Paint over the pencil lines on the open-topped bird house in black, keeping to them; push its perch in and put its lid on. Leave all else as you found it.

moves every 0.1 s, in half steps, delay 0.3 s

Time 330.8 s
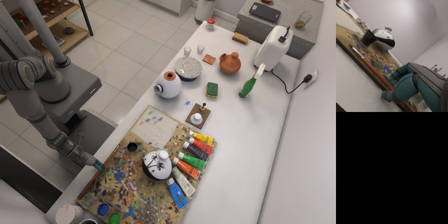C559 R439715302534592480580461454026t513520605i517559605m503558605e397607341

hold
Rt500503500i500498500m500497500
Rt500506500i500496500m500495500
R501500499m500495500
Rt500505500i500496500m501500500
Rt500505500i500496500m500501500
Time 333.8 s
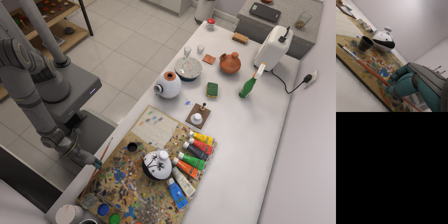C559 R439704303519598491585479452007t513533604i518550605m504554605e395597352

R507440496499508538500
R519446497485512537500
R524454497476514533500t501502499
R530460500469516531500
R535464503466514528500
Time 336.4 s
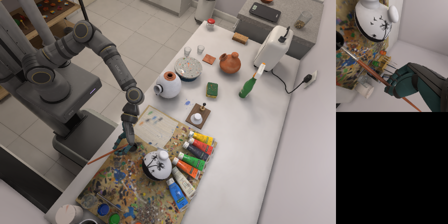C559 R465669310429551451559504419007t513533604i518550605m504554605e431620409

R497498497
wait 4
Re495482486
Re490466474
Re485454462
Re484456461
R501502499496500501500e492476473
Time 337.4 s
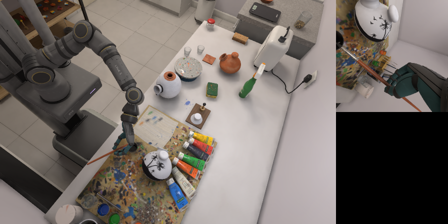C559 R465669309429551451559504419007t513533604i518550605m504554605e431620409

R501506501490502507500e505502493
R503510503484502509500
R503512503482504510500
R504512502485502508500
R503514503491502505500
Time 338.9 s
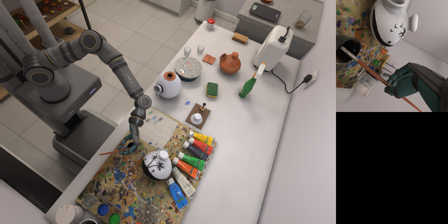C559 R468682313424533444558495418007t513533604i518550605m504554605e436628407

R497492497501500499500
R495480494503500497500
R491456487506500495500
R485432481512500492500
R482422498518496487500
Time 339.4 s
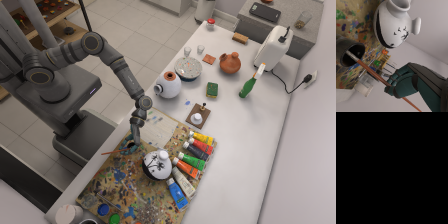C559 R468683314424532444558495418007t513533604i518550605m504554605e436630407

R480430531521492481500
R480456574521486476500
R481482605521482473500
R483502622520480471500
R486510628520480471500
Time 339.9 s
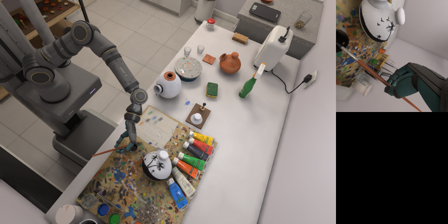C559 R466672312427541446558498419007t513533604i518550605m504554605e429616407

R487512630519480473500
R487512630519480473500
R487512630519480473500
R490514627520482474500
R497524626518484476500
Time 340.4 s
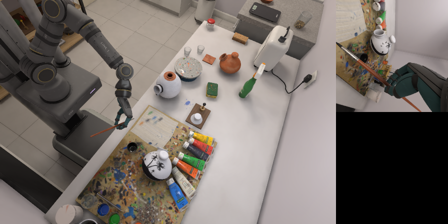C559 R462670339448565445570496429007t513533604i518550605m504554605e408600417

R507534622517486480500
R515542621514488482500e476508521
R520544619512488484500e492506512
R520544619512488484500e500508508
R520544619512488484500e505510512
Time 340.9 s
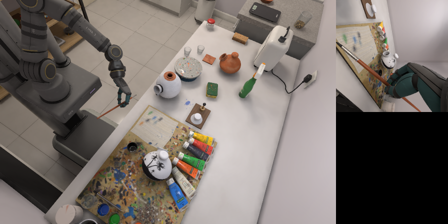C559 R461675368470581449578491439007t513533604i518550605m504554605e390594420

R519544617512486484500e508514517
R519546617512486484500e512518522
R518544610512488484500e513520523
R516538599511490485500e513522523
R513528574509492489500e510518520
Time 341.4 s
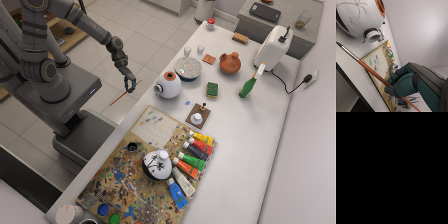C559 R466685395485588454582486445007t513533604i518550605m504554605e389597424

R508520551506494492500e506514516
R506512527e502510509
Re501506504
hold
R500498497
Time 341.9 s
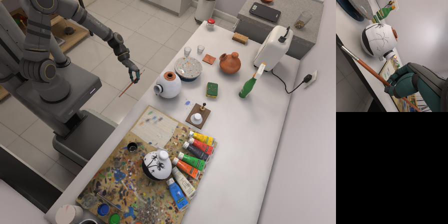C559 R469693416497592460585481450007t513533604i518550605m504554605e392601429

hold
hold
R501498499500502500500
R500498500499504499500
R501500501493512495500
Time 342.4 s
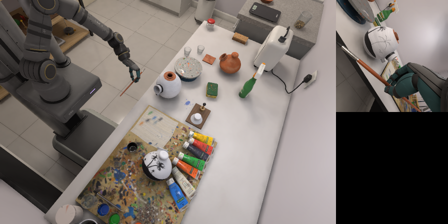C559 R470694417498592460585480451007t513533604i518550605m504554605e392602429

R501500504491520492500
R504500504485528489500
R505500506482532486500
R504500507480536486500
R504502507480538486500
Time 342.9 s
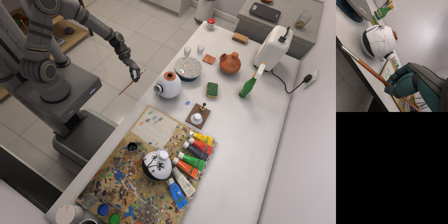C559 R470694418498591458581477446007t513533604i518550605m504554605e392604431

R504502507480538486500
R504502507480538486500
R504500507480538486500
R504500507480538486500
R505502506481534488500
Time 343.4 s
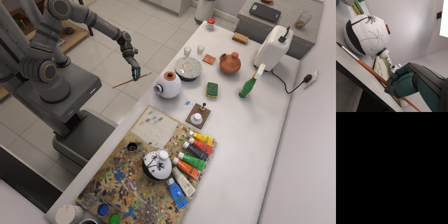C559 R471694419494584446561460432007t513533604i518550605m504554605e397616439

R505502506484530488500
R503502503486524491500
R501500501491516492500
R500500500495510497500
R501498499
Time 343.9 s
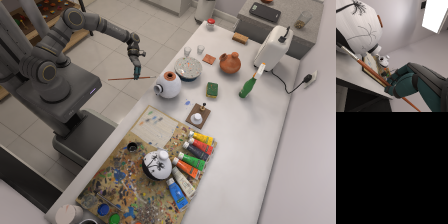C559 R471694421486576436536444425007t513533604i518550605m504554605e405630443

hold
hold
hold
hold
hold
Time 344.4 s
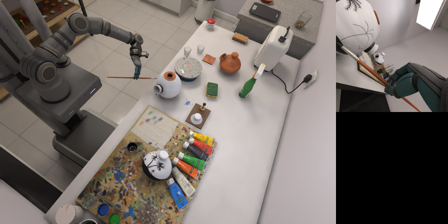C559 R471694421483573434528440425007t513533604i518550605m504554605e408635443

R501500499
hold
hold
R500498497
hold
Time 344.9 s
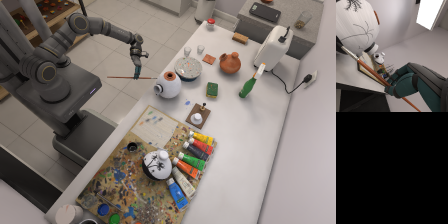C559 R471694421483573434528440425007t513533604i518550605m504554605e408635443

hold
R503498489501498499500
R507496481501496499500
R508494479
R507494483
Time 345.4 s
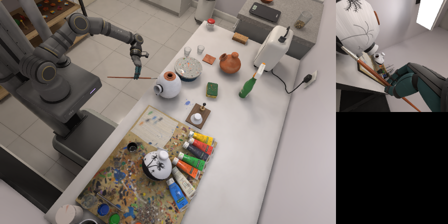C559 R471694421483573434528440425007t513533604i518550605m504554605e408635443

R505494490
R503494495
R504488496505500506500
R507480493509502513500
R509476492512502516500
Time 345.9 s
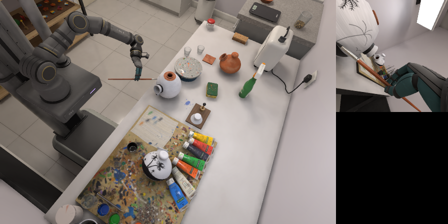C559 R473693418485574434529440426007t513533604i518550605m504554605e407633442

R509476492512502516500
R509480495511500515500
R509480492509500513500
R509482492509500510500
R507484493507500507500
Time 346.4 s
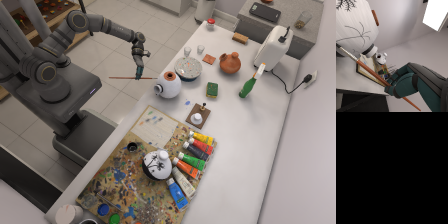C559 R474690418478576439533447422007t513533604i518550605m504554605e409629440

R506486495505500506500
R503488495
R503488495503500503500
R502488493501498501500
R502488493501498501500
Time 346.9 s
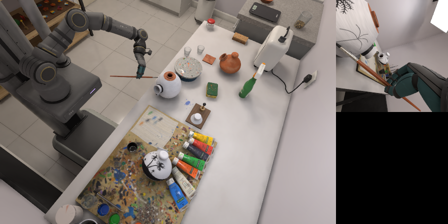C559 R476686417472578443537454419007t513533604i518550605m504554605e411626438

R502488493503498503500
R503488492504498504500
R506486489504496507500
R508486488505496509500
R509484486507496510500
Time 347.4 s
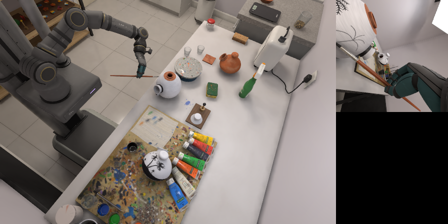C559 R476684416471578444539456419007t513533604i518550605m504554605e411624437

R511484485508496512500
R512482484509496513500
R514482482511496515500
R515482481511494515500
R515482481511494515500
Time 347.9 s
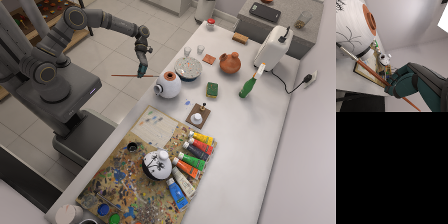C559 R478681414467578447544463418007t513533604i518550605m504554605e412621435

R515484481511494515500
R515484481511494515500
R514486482509494513500
R514488482508494512500
R512488484507494510500
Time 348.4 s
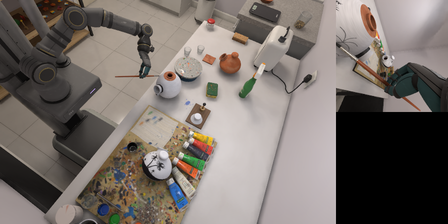C559 R481677410460578451551474418007t513533604i518550605m504554605e414618431

R512488484505492509500
R511488485504492507500
hold
R505496493
R504494499501502501500
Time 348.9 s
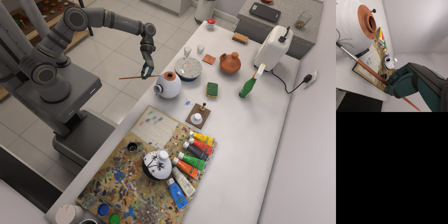C559 R483675408456577454556483419007t513533604i518550605m504554605e416616427

R504492499503504503500
R506490497504504504500
R507490496
R509490495501500504500
R507490493501500504500
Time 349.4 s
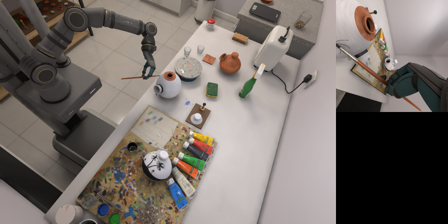C559 R485673406454576454558487420007t513533604i518550605m504554605e417616426

R508490491503500506500
R509490489504498504500
R509490489503496506500
R511490488503494506500
R511490488503494506500
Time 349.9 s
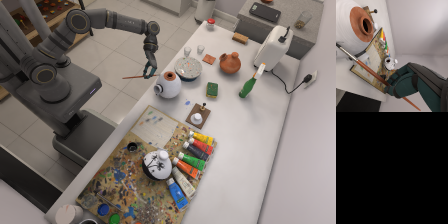C559 R487671405451575456558490419007t513533604i518550605m504554605e420617425

R512490487503492506500
R512490487503492506500
R512490487501492504500
R508492491500494503500
hold
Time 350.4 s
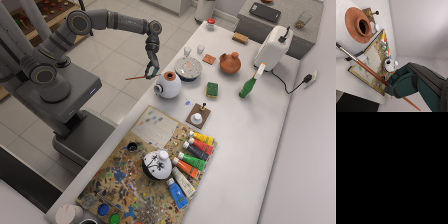C559 R489669404449574456561494421007t513533604i518550605m504554605e421617423

R496498501
R491498505
R491496508
R490496509501502499500
R482506516506514497500
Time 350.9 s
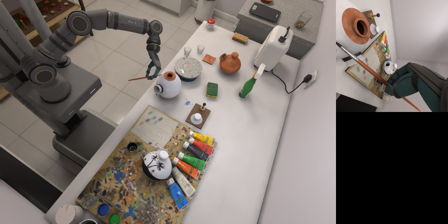C559 R491667402449573453564496424007t513533604i518550605m504554605e421617422

R472516525511528498500
R467522532513536496500
R467524535514540495500
R470524535514540495500
R474524534516540497500
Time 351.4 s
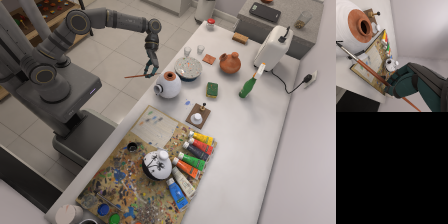C559 R487668406447575459559497419007t513533604i518550605m504554605e421617423

R477526534514540495500
R478528536513540494500
R480530537512538489500
R481532539509538486500
R481534539505536482500
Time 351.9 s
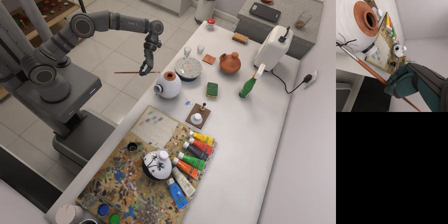C559 R480674414441580485532505406007t513533604i518550605m504554605e424620422

R484536539501534480500
R489524526501524486500
R495512512500512492500
hold
hold
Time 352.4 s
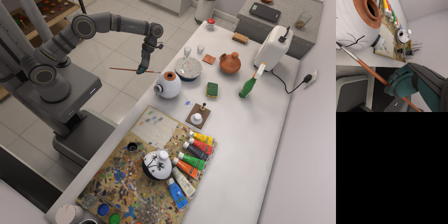C559 R476682424449586505505509401007t513533604i518550605m504554605e423621423

hold
R500500492
R501502486
R501502483
R502502485
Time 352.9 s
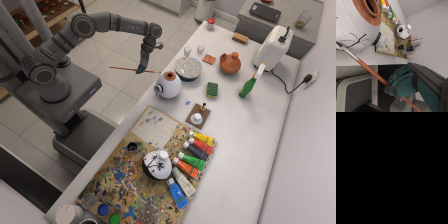C559 R476684426453588508500509400007t513533604i518550605m504554605e423621424

R502498490
R502496493
R503492489504498504500
R505488482508496509500
R508486476512494511500
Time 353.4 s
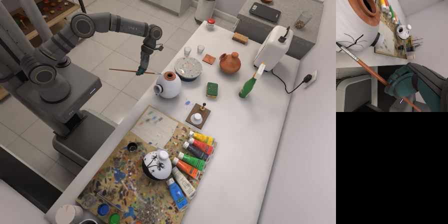C559 R476684424453588508501509400007t513533604i518550605m504554605e423620423

R508486476512492511500
R507486478511490509500
R505488479509490508500
R504488478507490507500
R506490476507488507500
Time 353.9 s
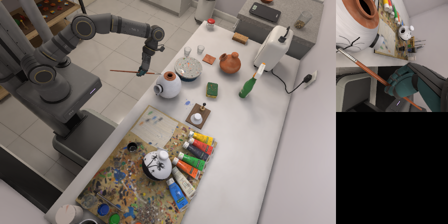C559 R477682421449585511503514401007t513533604i518550605m504554605e425620420

R506492476505488506500
R506494476504486504500
R504494475503486503500
R504494475501484501500
R504498475501484501500
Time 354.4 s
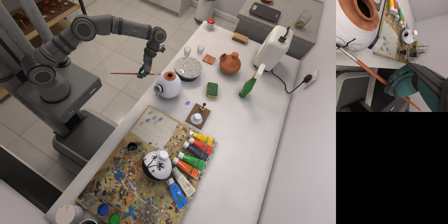C559 R479679416442581511510521403007t513533604i518550605m504554605e426619418

R504498475500482500500
R506500476500482500500
R504500478500482500500
R504502478500482500500
R503502479500484497500
